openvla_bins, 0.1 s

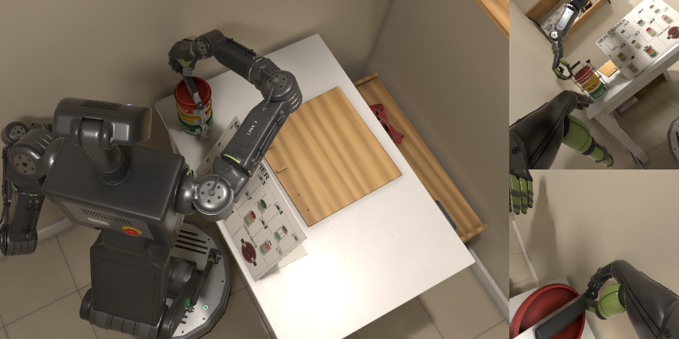R -226 -315 1674, -5 39 92, -86 -48 16, 19, tips 15 30 124, 24 63 125, 6 65 125, -10 42 56, -22 42 51. L -519 -86 1652, 32 25 92, -87 45 18, 96, tips 15 12 123, 21 -106 124, 4 -106 125, -13 -107 122, -28 -104 102. Base. Camera 1650, 4 -39 -92

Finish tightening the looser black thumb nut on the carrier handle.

128 128 128 128 128 128 54 129 126 128 128 130 128 128 130 128 128 128 128 128 128 128 128 128 128 128 128 128 255 128 128 128 128 128 128 128 128 128 128 128 128 128 128 128 128 128 128
